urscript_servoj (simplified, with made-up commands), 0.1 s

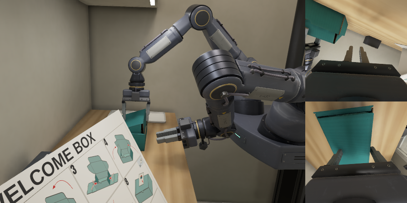R joints -28 57 -36 82 23 50 -93, 554 -118 899, 1 13 -99, -100 10 0, 88. L joints 16 75 24 133 -2 -97 -29, 469 79 894, 96 -11 -27, 3 96 -28, 20. Torso joints 550. Base. Camera 559 813 1222, -8 -96 -26, -100 7 4
right: servoj([-0.4953, 0.9950, -0.6325, 1.4236, 0.3988, 0.8775, -1.6275])
right: rq_move(50)
left: servoj([0.2743, 1.3127, 0.4147, 2.3173, -0.0425, -1.6944, -0.5074])
left: rq_move(208)
set_torso([0.550])
set_base([0.000, 0.000, 0.0000])

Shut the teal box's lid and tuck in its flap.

right: servoj([-0.4463, 1.0576, -0.6176, 1.3107, 0.3903, 1.0421, -1.5983])
right: rq_move(52)
left: servoj([0.3603, 1.3801, 0.3237, 2.3098, -0.2502, -1.7563, -0.3749])
left: rq_move(185)
set_base([0.000, 0.000, 0.0001])
